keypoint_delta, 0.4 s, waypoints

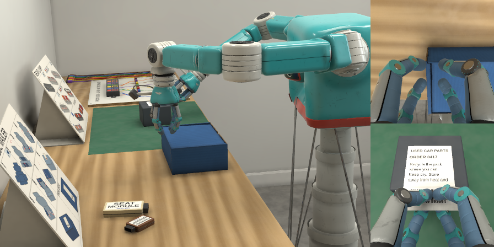R -71 487 2203, -75 64 -16, 30 55 78, 1, tips 0 -8 122, 10 0 120, 0 6 122, -6 0 122. L -72 435 1580, -1 100 0, -80 -1 60, 28, tips 0 21 123, 20 0 123, 0 -20 123, -21 0 123. Base. Camera 1372, -1 26 97, 100 4 0

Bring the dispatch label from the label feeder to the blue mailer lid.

R523477505505507504503502497t500509494i488500493m500485490r515500490 L500500500496500503504500498t500501501i500500500m500500500r500500500 B499500500
